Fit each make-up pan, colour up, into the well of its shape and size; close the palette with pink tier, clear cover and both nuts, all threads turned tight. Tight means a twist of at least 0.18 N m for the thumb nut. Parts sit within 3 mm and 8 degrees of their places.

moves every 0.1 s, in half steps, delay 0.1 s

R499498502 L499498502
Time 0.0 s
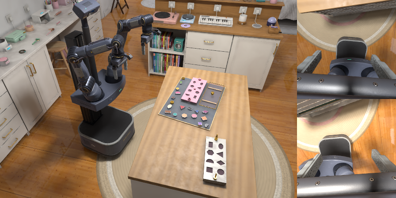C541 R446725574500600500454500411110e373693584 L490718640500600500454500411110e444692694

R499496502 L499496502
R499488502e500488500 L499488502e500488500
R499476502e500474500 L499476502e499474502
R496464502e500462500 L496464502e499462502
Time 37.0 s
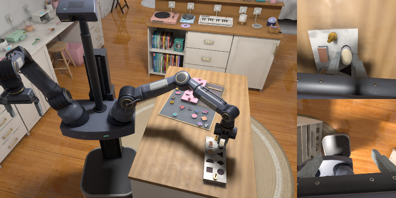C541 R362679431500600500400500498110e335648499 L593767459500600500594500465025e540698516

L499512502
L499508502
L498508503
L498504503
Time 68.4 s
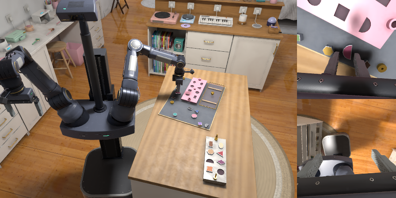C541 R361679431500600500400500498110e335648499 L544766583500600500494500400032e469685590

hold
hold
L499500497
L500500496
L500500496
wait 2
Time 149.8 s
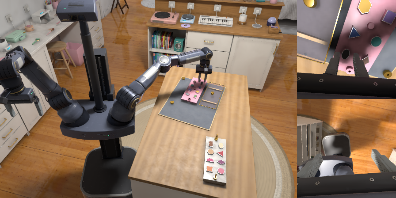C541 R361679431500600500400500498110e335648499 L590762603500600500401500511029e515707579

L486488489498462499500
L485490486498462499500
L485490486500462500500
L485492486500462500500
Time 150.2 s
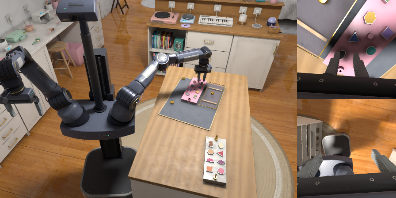C541 R361679431500600500400500498110e335648499 L587760601500600500401500483029e511704581

L484494488500462500500
L485494486500462500500
L485494486500462500500
L485496486498464499500
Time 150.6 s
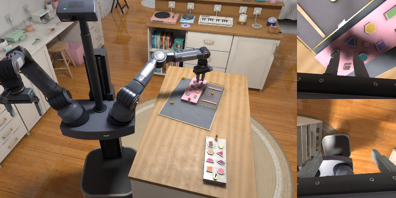C541 R361679431500600500400500498110e335648499 L584759598500600501410501456029e507701583

L484498488497464501500
L485498486499462502500
L485498486500462500500
L485500486500462500500e483494508
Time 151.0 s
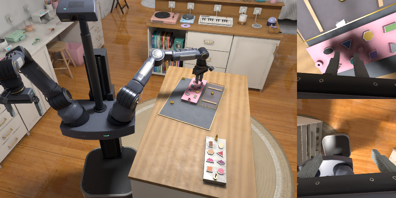C541 R361679431500600500400500498110e335648499 L582759595500600500426500433029e504698584

L484500488500462500500
L485502486500464500500
L485502486500464500500
L487504487500462500500
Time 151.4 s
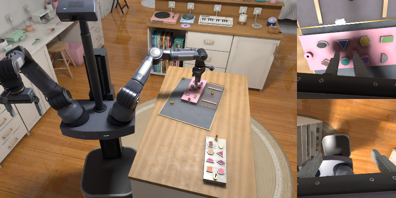C541 R361679431500600500400500498110e335648499 L579760592500600500447500415029e500696585

L487506487500462500500
L487508490500464500500
L487510490498464499500
L491512492498470499500
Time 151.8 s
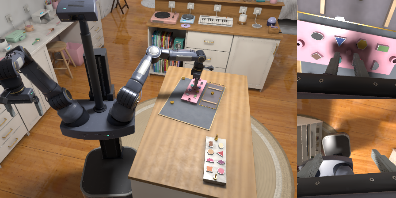C541 R361679431500600500400500498110e335648499 L576762589500600500476500403029e498694585

L494514494500478500500
L497510498
hold
L498498499500500500500
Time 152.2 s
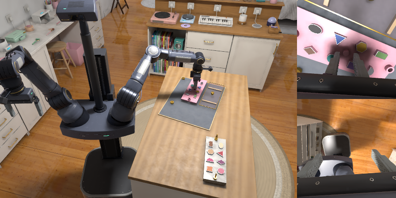C541 R361679431500600500400500498110e335648499 L575764589500600500486500401029e498694586

hold
hold
L499500502500514500495
L499502502500528500500
L500504500500534500500
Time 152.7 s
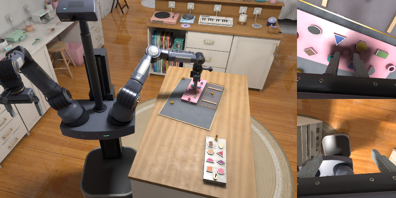C541 R361679431500600500400500498110e335648499 L575764589500600500476500403024e498695586

L498506499500534500500
L497510501500526500500
L497514501500516500500
L498518499
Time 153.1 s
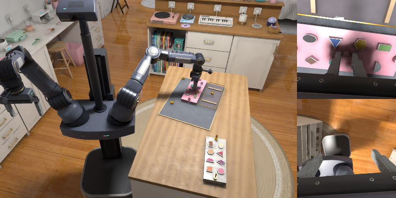C541 R361679431500600500400500498110e335648499 L575767589500600500458500409024e498697587

L501518498
L500512500
hold
hold
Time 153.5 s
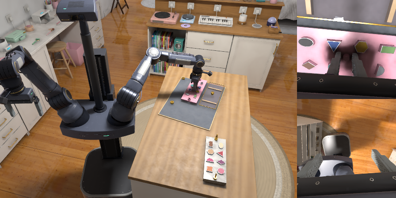C541 R361679431500600500400500498110e335648499 L576769589500600500458500409024e498698587

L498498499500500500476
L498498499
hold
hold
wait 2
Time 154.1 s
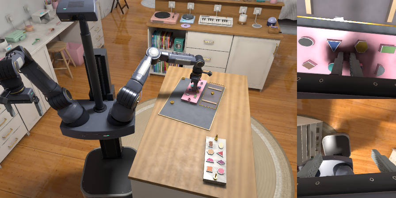C541 R361679431500600500400500498110e335648499 L576769589500600500458500409013e498698587

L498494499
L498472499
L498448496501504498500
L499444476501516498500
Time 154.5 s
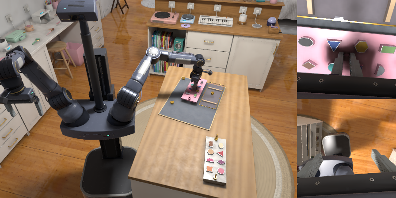C541 R362679431500600500400500498110e335648499 L576764588500600500456500410013e498696586

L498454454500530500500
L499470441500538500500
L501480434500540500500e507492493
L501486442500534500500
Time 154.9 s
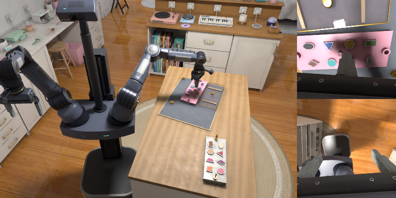C541 R361679431500600500400500498110e335648499 L576757577501600500435501424000e498692584

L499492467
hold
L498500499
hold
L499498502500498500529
